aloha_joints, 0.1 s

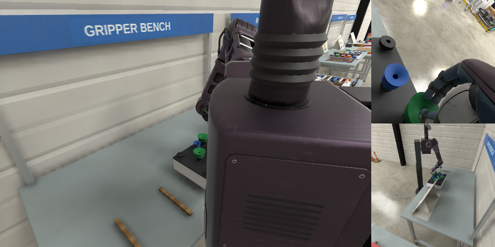R joints -1 113 -63 115 -82 60 6, 92 -477 163, 0 -1 -100, -100 2 0, 14, tips 13 27 103, 19 53 104, 5 55 104, -8 34 55, -18 33 50. Torso joints 792. Base. Camera 101 228 635, 20 -86 -47, -98 -22 -3
[-0.026, 1.976, -1.107, 2.012, -1.432, 1.039, 0.102, 0.17, 0.013, 0.027, 0.103, 0.019, 0.053, 0.104, 0.005, 0.055, 0.104, -0.008, 0.034, 0.055, -0.018, 0.033, 0.050, 0.792, 0.000, 0.000, 0.000]

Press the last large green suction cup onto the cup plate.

[-0.018, 2.001, -1.109, 2.030, -1.415, 1.040, 0.090, 0.41, 0.011, 0.014, 0.105, 0.020, 0.062, 0.106, 0.005, 0.059, 0.106, -0.008, 0.034, 0.055, -0.017, 0.033, 0.049, 0.792, 0.000, 0.000, 0.000]
